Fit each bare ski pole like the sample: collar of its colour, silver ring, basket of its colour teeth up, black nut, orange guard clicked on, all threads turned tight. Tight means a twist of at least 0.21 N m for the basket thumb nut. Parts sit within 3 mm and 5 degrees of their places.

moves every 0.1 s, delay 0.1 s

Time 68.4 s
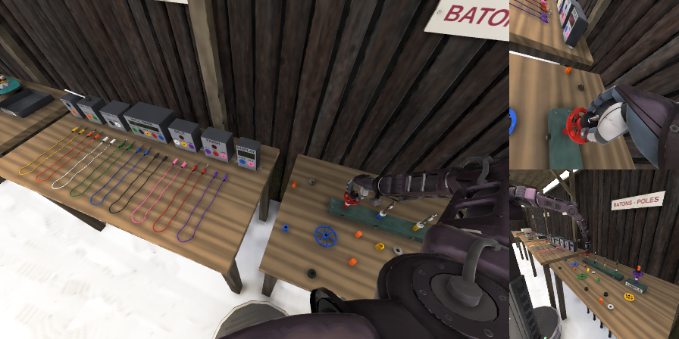C551 R594662353500600500461500592026t512518605i520556605m505555605r491536547l482535543e597563296

R496501507t501491499i500511500m500512500r500498503l500499503
R496501508r500499503l500499502
R495501507t502496500r500499505l501498504
R492501504l500499502
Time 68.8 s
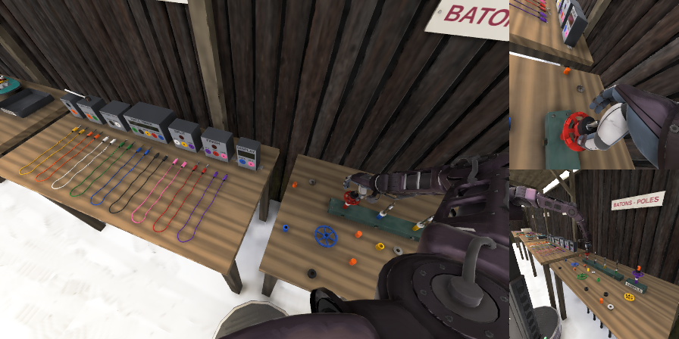C551 R593662356500600500461500592049t512506604i520567605m505567605r491535550l481534545e595564298

R488500503t502503500
R486500505t502505500r500500502l500500501
R487500508t502508500l501500501
R491500512t501510500r500500502
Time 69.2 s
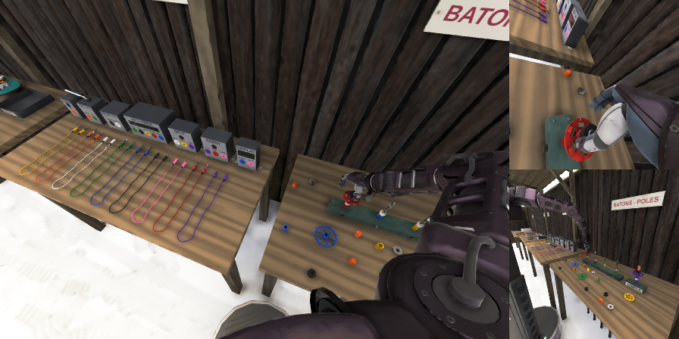C551 R590662358500600500461500592053t514502604i520567605m505568605r491534553l481533547e594565299

R496500514t499511500l501500501
R503500513t497512500l500500501
R508500511t494510500r500499501l500500501
R512500506t492506500l500500501
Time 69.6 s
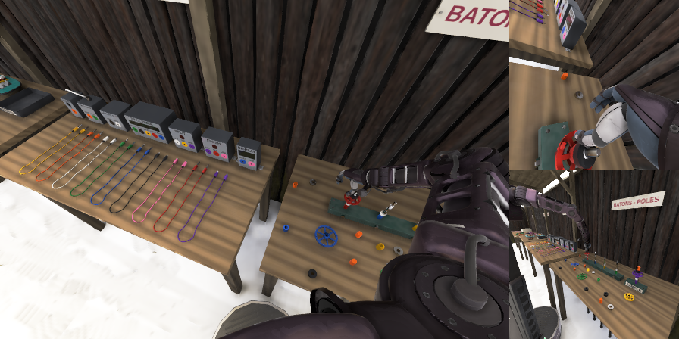C551 R589662362499600500461500592043t519512604i520567605m505568605r491534555l482533549e592566302

R514500501t491502500
R513500495t492498500
R511500490t494495500l501500501
R507499487t497492500
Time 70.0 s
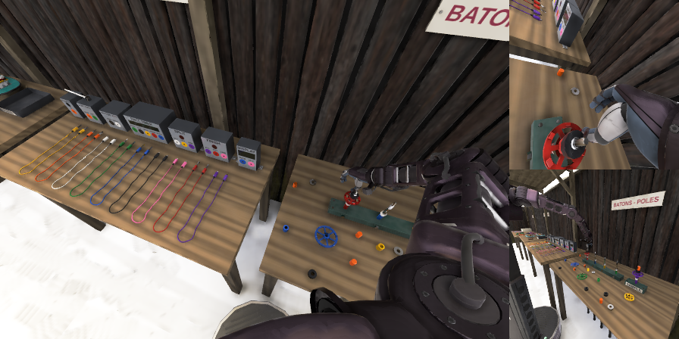C551 R593663362500600500461500592036t510520604i520567605m505568605r491534556l482533549e590567303

R502499485t499490501
R497500485t502488501
R492500487t505488501
R487499491t509490501
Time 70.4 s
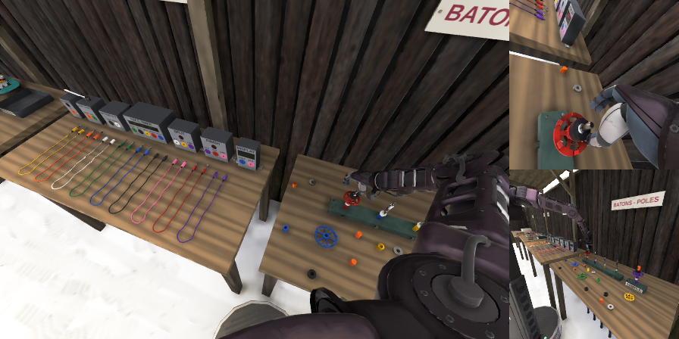C551 R594663358500600500461500592044t503512604i520567605m505568605r491533556l482533550e592566300

R485498496t512495501
R485498502t513500501
R487499507t511506500
R491500510t507509500
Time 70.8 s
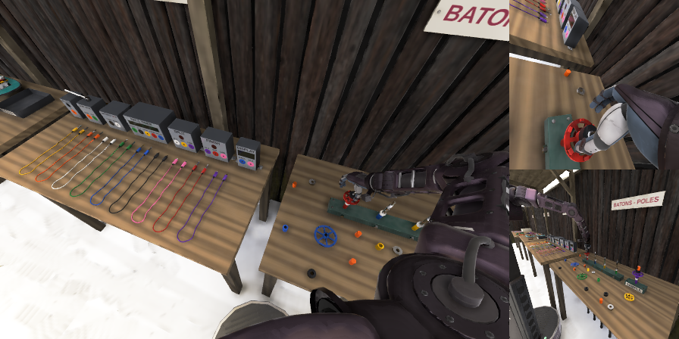C551 R589663358500600500461500592056t513499604i520567605m505568605r491533556l482533550e594565299

R497500512t503511500
R503500512t499511500
R507499511t496510500
R511499506t494508500
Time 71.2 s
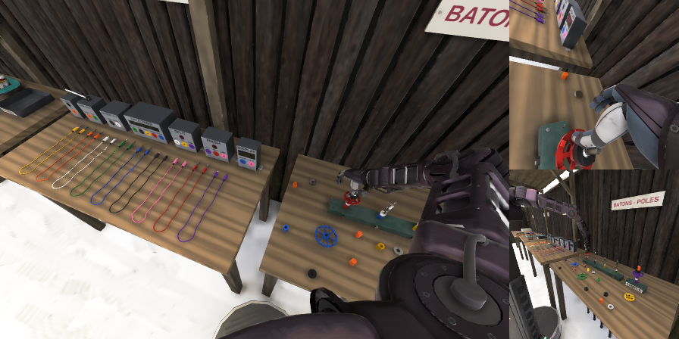C551 R589663362499600500461500592047t522509604i520567605m505568605r491533556l482533550e591566302

R513500501t492504500
R513500495t490500500
R512500491t489496501
R509501487t490492501
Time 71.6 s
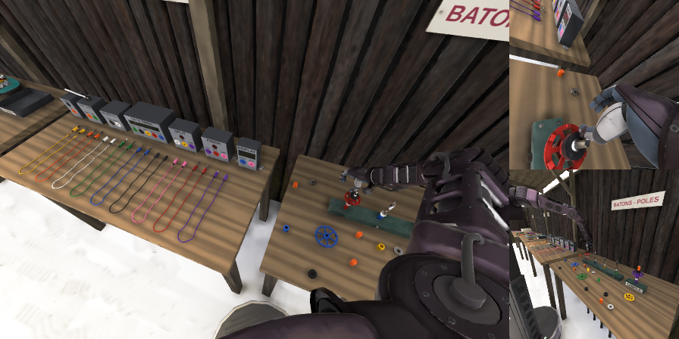C551 R593662362499600500461500592034t516521603i520567605m505568605r491533556l482533550e590567303

R504501484t493488501
R498501484t498485501
R493500486t503485501
R488499490t507487501
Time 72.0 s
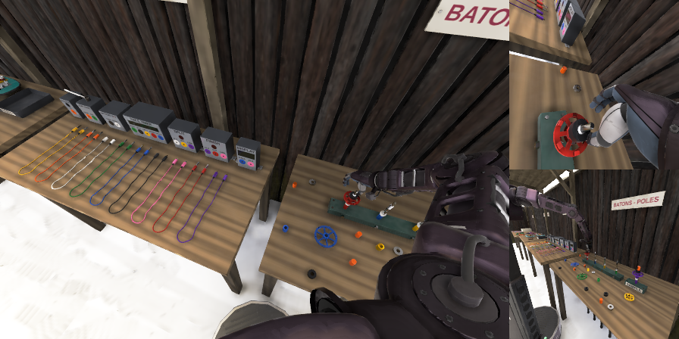C551 R594663358500600500461500592042t502513603i520567605m505568605r491533556l482533550e592566300

R485498495t511492501
R485498502t512498501
R487499507t511504501
R491500511t508508500
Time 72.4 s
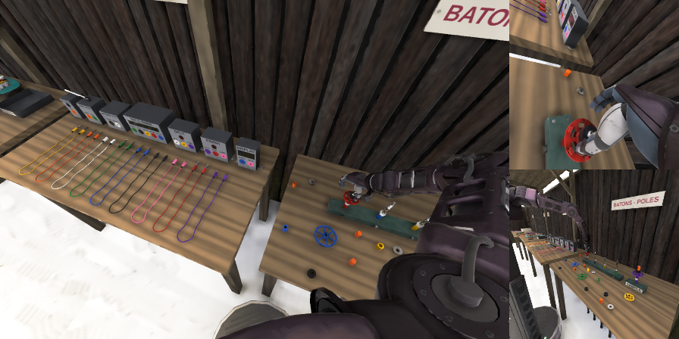C551 R589663358500600500461500592057t511498604i520567605m505568605r491533556l482533550e594565299

R497500513t504511500
R502500512t500512500
R506499511t496511500
R506499506t494510500
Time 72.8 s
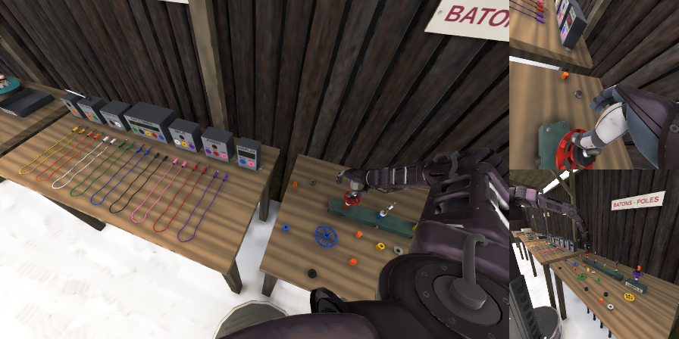C551 R589663362499600500461500592049t522507604i520567605m505568605r491533556l482533550e591566302

R505500502t492506500
Rt491502500
Rt492499500
R500499498t494497500
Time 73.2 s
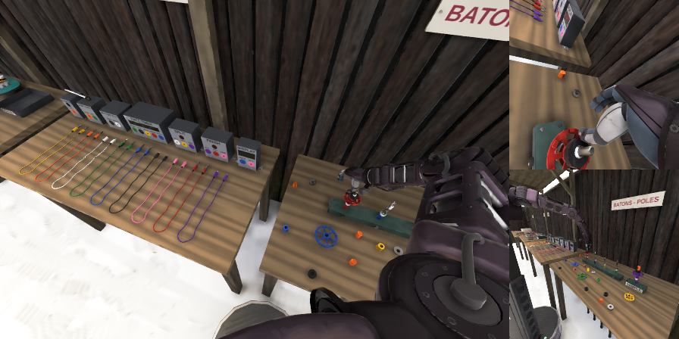C551 R590663363500600500461500592039t516516604i520567605m505568605r491533556l482533550e590567303

R502499498t495495500
R504499498t497494501
R505500498t498492501
R506500498t498491501
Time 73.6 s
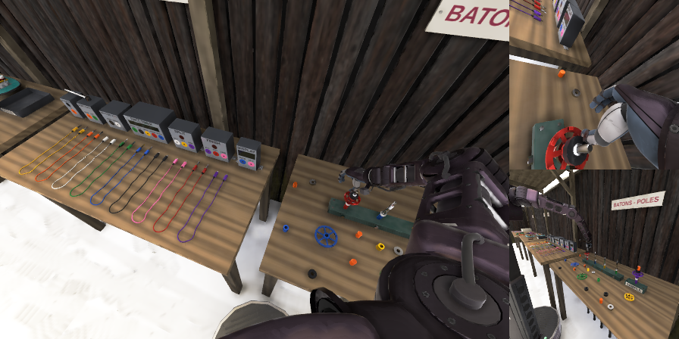C551 R591663363500600500461500592039t511516604i520567605m505568605r491533556l482533550e590567303

R506500496t499490500
R506500494t500490500
R506500493t501489500
R505499492t503488500
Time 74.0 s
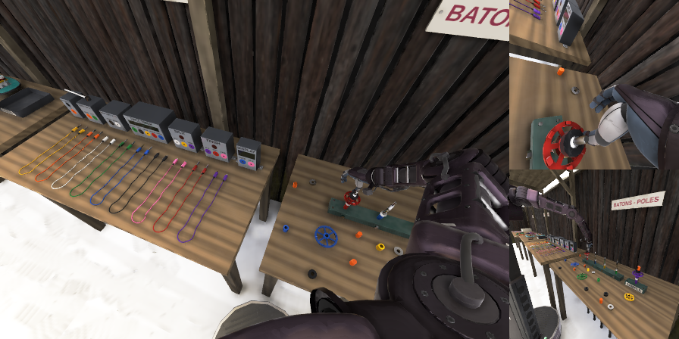C551 R594663362500600500461500592041t508514604i520567605m505568605r491533556l482533550e590568302

R502499492t504489500
R500499492t505491499
R498499491t506494499
R498499492t506497500
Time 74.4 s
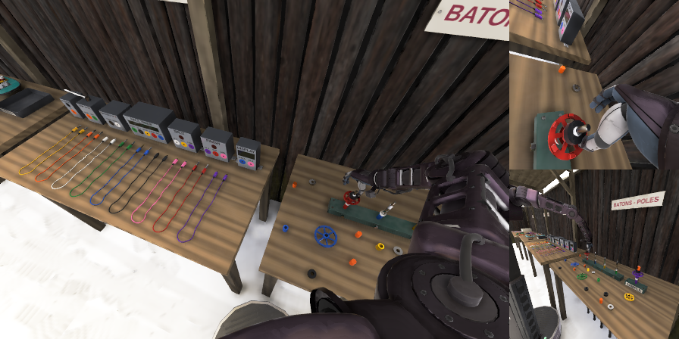C551 R595663360500600500461500592050t509506604i520567605m505568605r491533556l482533550e591567301

R497499493t506499500
R495499494t506501501
R493499494t506503501
R493498495t505505501
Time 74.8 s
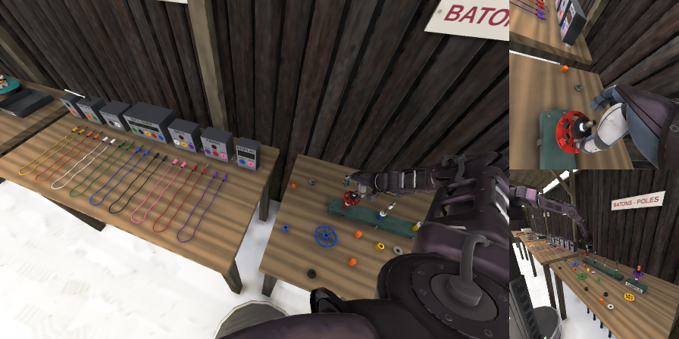C551 R594663358500600500461500592053t511503604i520567605m505568605r491533556l482533550e593566300

R492498497t505507500
R492499499t504508500
R491499500t504509500
R490498501t503510500
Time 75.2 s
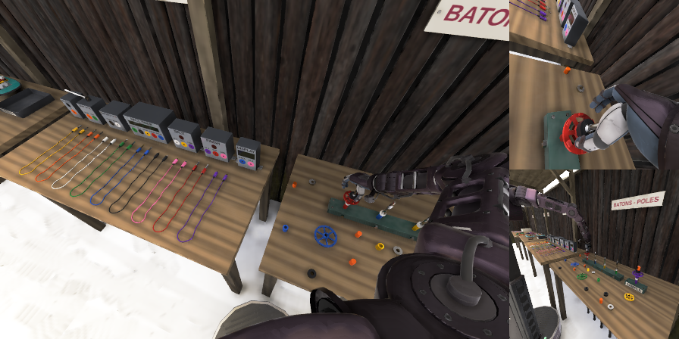C551 R592663356500600500461500592052t514504604i520567605m505568605r491533556l482533550e594565299

R490498502t502511500
R491498504t501511500
R493499506t500512500
R493499507t498512500
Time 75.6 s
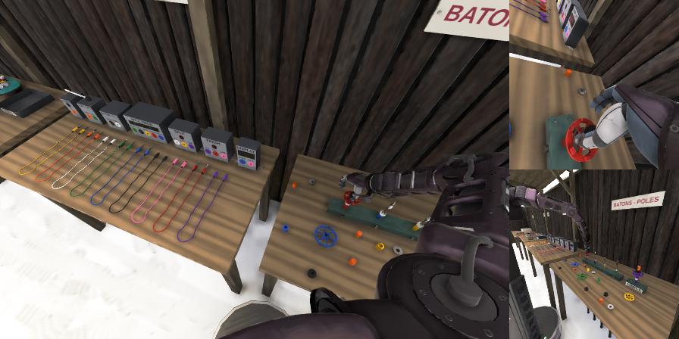C551 R590663357500600500461500592050t517506605i520567605m505568605r491533556l482533550e594565299

R494499507
R495499509t497515499
R498500509t495512499
R499499508t494506499
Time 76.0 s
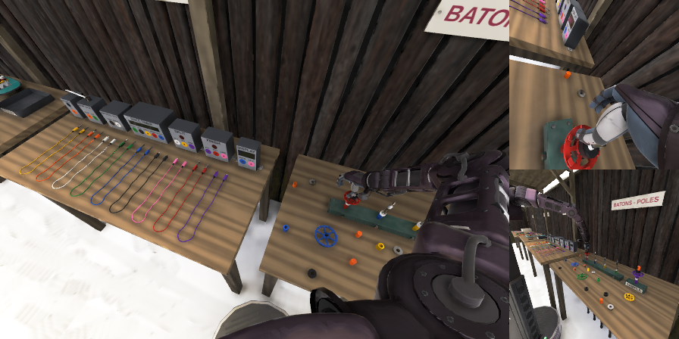C551 R588663359500600500461500592041t518514605i520567605m505568605r491533556l482533550e593566300

R501499506t494501499
R502499504t496497500
R503500503t497495500
R503500503t498493501
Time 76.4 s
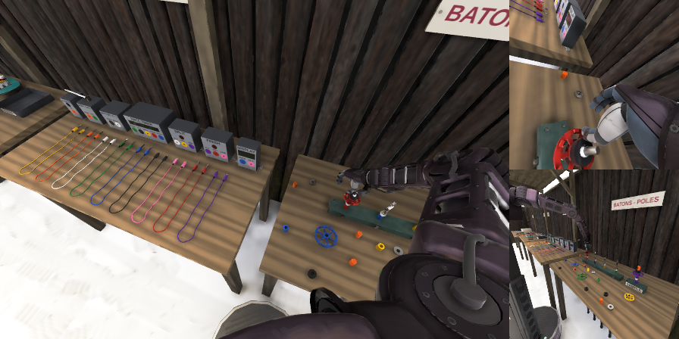C551 R589663362500600500461500592036t512519604i520567605m505568605r491533556l482533550e591566302

R504499503t498492501
R504499501t499491500
R505499499t499491500
R506500498t499491500
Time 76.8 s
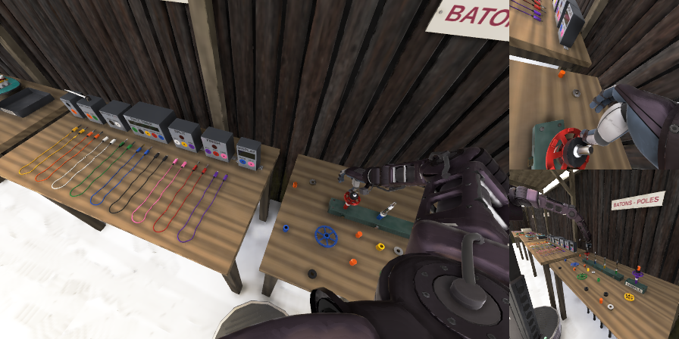C551 R591663363500600500461500592040t512515604i520567605m505568605r491533556l482533550e590567303

R507500497t498490500
R507500495t497489500
R508500493t495488500
R509500491t494486500
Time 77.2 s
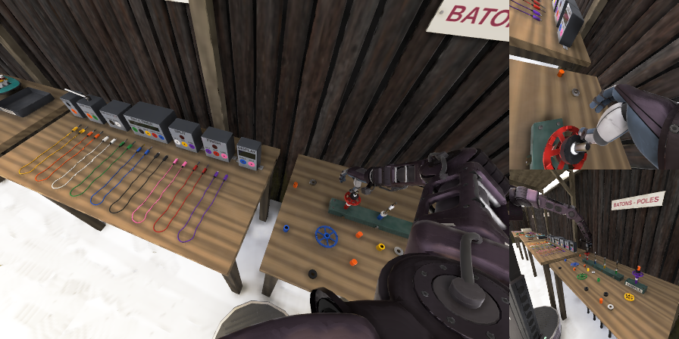C551 R593663363499600500461500592039t516517604i520567605m505568605r491533556l482533550e590568303

R500499498500500500500t493483500
Rt492480499
Rt492480499
Rt493482498
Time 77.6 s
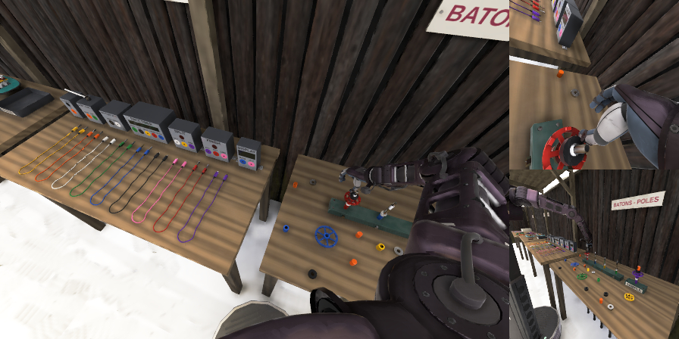C551 R592663363499600500461500592041t514514604i520568605m505568605r491533556l482533550e589568303

hold
Rt494482498
Rt496486499i500498500m500498500
R504499498t499495500
R504499503t500497500m500498500
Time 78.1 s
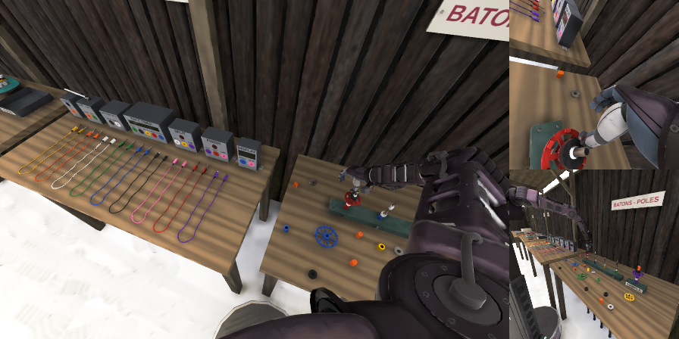C551 R592663364499600500461500592043t513512604i520567605m505568605r491533556l482533550e590568303

R509498503t499498500
R513498500t500503500
R516499493i500498500m500498500
R514499486i500500501m500499500
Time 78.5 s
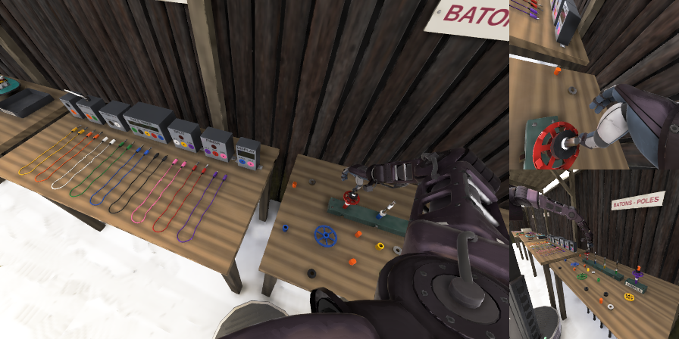C551 R595662365499600500461500592044t512510604i520566605m505566605r491533556l482533550e587569305

R509499481t501505500i500497500m500497500r500500499
R502499479t500501500i500501500m500501500
R495499478
R489499479
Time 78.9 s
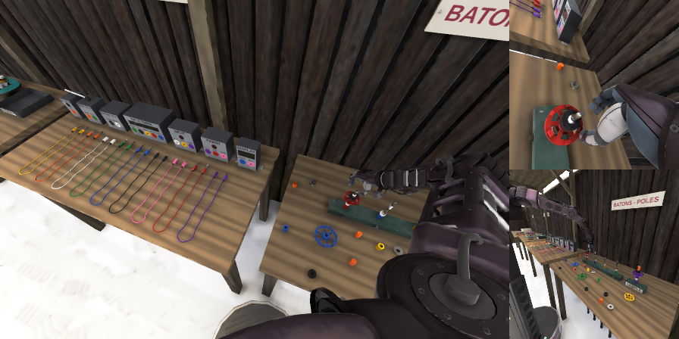C551 R599663359499600500461500592037t513514604i520564605m505564605r491533555l482533550e592568300

R490499486
R495499493
hold
hold
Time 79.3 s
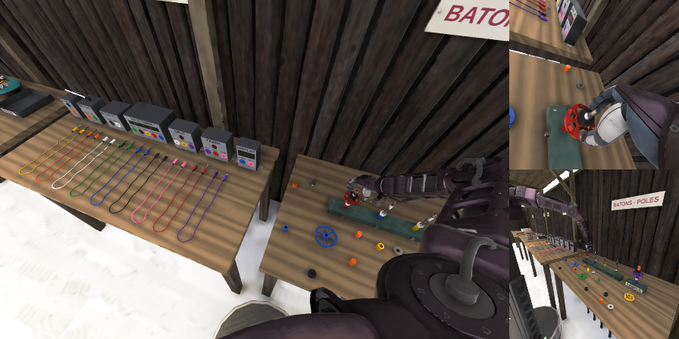C551 R596662353499600500461500592040t513513604i520566605m505566605r491533555l482533550e596564296

hold
R498499500
R497499499t500505500i500495500m500495500
R495500498
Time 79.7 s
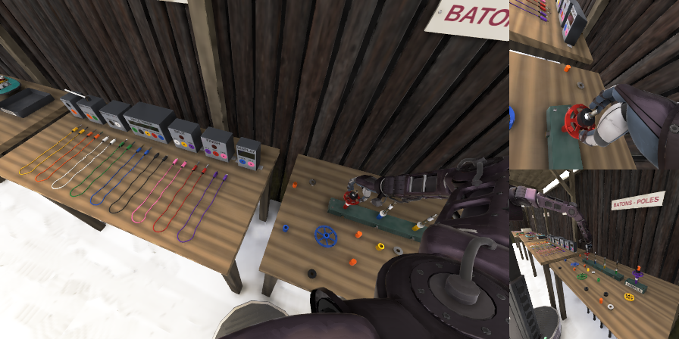C551 R596662353499600500461500592040t512513604i520566605m505566605r491533555l482533550e596564296

R494500498m500495500
Rt500504500i500495500m500495500
Rt500504500i500495500m500495500
Rt500504500m500495500
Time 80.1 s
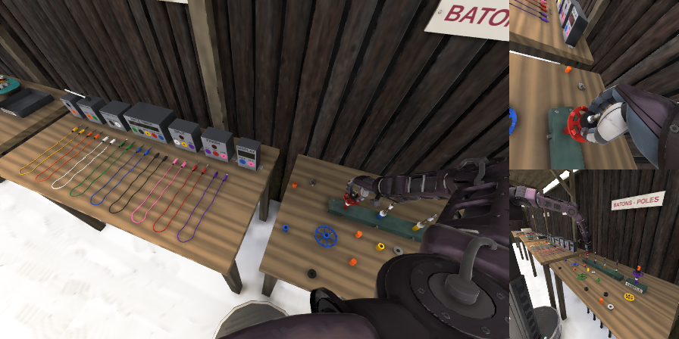C551 R595663353499600500461500592028t513519604i520559605m505559605r491533555l482533550e597564296

Rt500499500i500495500m500495500
Ri500501500m500497500
Rt501510498i500496499m500496498l500500499
Rt502522494i499491497m500491496r500500498l500500498
Rt502525492i499488496m500490495
Rt502520494i499490497m500491496r500500497l501500498
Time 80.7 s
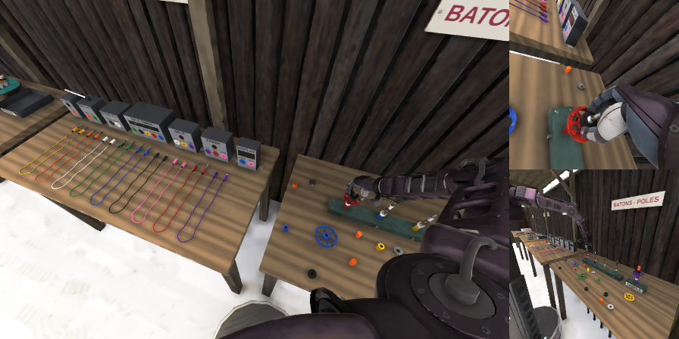C551 R595663353499600500461500592023t513521604i520557605m505555605r491533555l482533549e597564296

Rt501521493i498488497m500490496l501500498
Rt502524492i498487496m500488495r500500498
Rt502527490i498486496m499487495r500500498l500500498
Rt503528489i498485495m499486494r500500498l500500498
Rr500500498
Rm500487494r500500498l500500498
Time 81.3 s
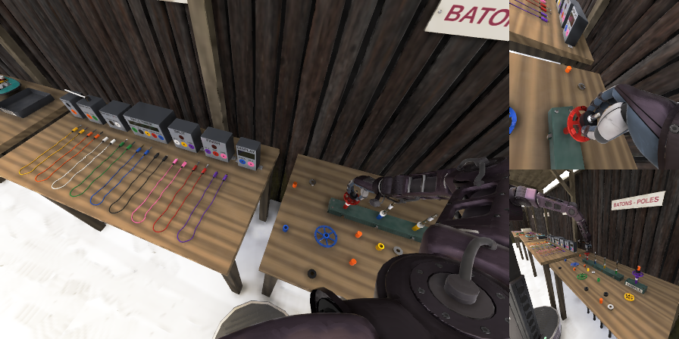C551 R595663353499600500461500592021t513522604i520556605m504554605r492533551l482533545e597564296

R498499499500504500500r500501498
R498500499501513500500
R498500500501520500500
R496501499500517500500
